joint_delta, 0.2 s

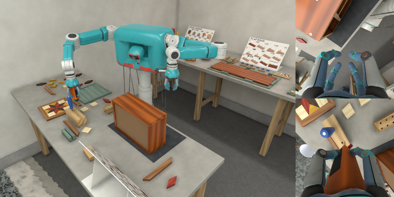R joints 80 45 -86 74 95 -76 -45, 544 -235 237, -2 -1 -100, 2 100 -1, 35, tips 0 -23 122, 24 0 122, 0 25 123, -24 0 122. L joints 38 91 -29 127 -83 93 -66, 333 391 354, 0 1 -100, -41 -91 -1, 30, tips 0 22 123, 22 0 123, 0 -22 123, -22 0 123. Torso joints 624. Base. Camera 1365 845 967, -73 -44 -52, -51 86 -2

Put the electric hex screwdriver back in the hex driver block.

R494501497484498506516485t500533477i456499462m500454461r545499461 L497500499500498497499501i500500500m500500500r500500500 T502 B500500500
